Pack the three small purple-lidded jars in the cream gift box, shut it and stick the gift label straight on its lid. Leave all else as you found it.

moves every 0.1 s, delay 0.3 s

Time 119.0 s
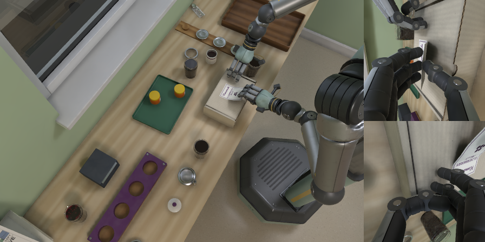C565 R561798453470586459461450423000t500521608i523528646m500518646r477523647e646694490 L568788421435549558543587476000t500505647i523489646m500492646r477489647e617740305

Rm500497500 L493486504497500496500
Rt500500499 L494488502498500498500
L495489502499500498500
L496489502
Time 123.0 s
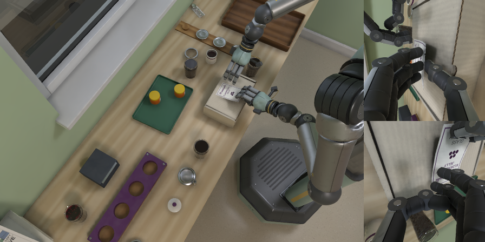C565 R555792444470586459460450423000t500521609i523528646m500517646r477523647e642693488 L566792420435546560540588476000t500506648i523489646m500493646r477489647e615740305

R497501492t500500501
Rt500500502
hold
Rt500500502
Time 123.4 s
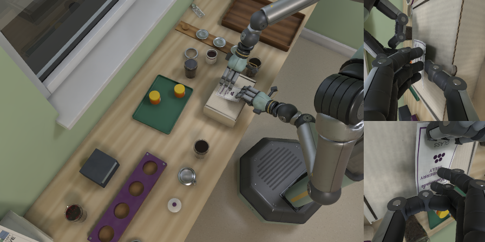C565 R551793438471586459460450423000t500522609i523528646m500517646r477523647e637695483 L566792420435546560540588476000t500506648i523489646m500493646r477489647e615740305

R501500500
R501504499t500500499
R502508498500500499500t500500498
R502509498
R502509498e497502496
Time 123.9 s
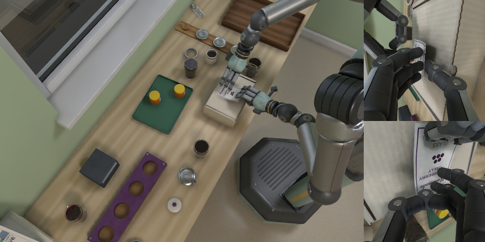C565 R551793438470586459460450423000t500521610i523528646m500517646r477523647e637695482 L566792421435546560540588476000t500506648i523489646m500493646r477489647e615740305

R501508499
R502508500t500500501
R502507499500500499500i500499500
Rt500500502m500499500
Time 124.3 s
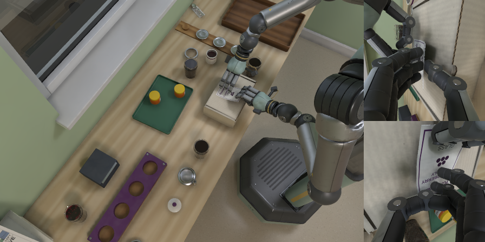C565 R551797437471586459460450423000t500521609i523528646m500517646r477523647e636696481 L566792421435546560540588476000t500506648i523489646m500493646r477489647e615740305

Rt500501502i500498500
hold
Rt500500499 Lt500496498m500502499
L501497500t500499500m500501500
